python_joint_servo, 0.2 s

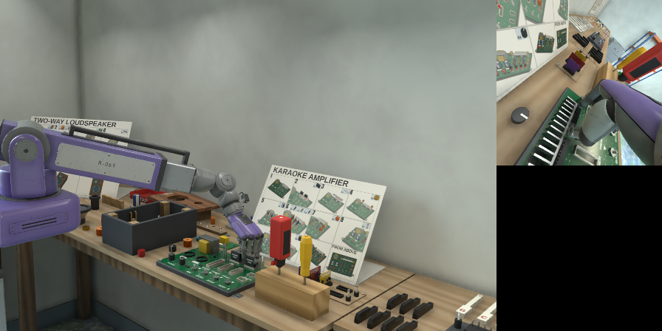R joints 26 75 72 -37 -63 77, 541 -345 47, -1 1 -100, 0 -100 -1, 11, tips 15 24 122, 16 69 123, 7 33 70, -8 29 64, -17 31 57. Torso joints 690. Base. Camera -592 -1382 646, 72 67 -21, 69 -73 3
arm.servo_j([0.459, 1.311, 0.072, -0.648, -1.098, 1.351])
arm.gripper.move(0.011)
arm.move_thumb(0.015, 0.024, 0.122)
arm.move_index(0.016, 0.069, 0.123)
arm.move_middle(0.007, 0.033, 0.070)
arm.move_ring(-0.008, 0.029, 0.064)
arm.move_little(-0.017, 0.031, 0.057)
torso.move(0.690)
base.move(0.000, 0.000, 0.000)

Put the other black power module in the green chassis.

arm.servo_j([0.458, 1.299, 0.074, -0.651, -1.090, 1.359])
arm.gripper.move(0.000)
arm.move_thumb(0.019, 0.052, 0.112)
arm.move_index(0.020, 0.038, 0.114)
arm.move_middle(0.007, 0.032, 0.071)
arm.move_ring(-0.008, 0.029, 0.062)
arm.move_little(-0.017, 0.031, 0.058)
